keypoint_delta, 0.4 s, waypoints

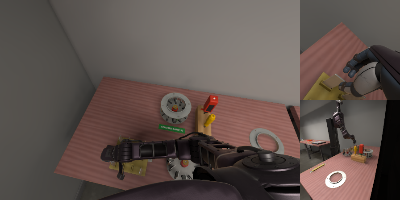R -181 699 126, 0 100 -1, -98 0 20, 17, tips 13 24 105, 20 54 106, 6 54 105, -9 34 56, -18 33 50. Base. Head -14 56. Camera 797, 0 83 55, 100 0 0

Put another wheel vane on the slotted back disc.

R497518497492501505509501501t500503500i500497500m500497500r500500499l500500500 B500500500
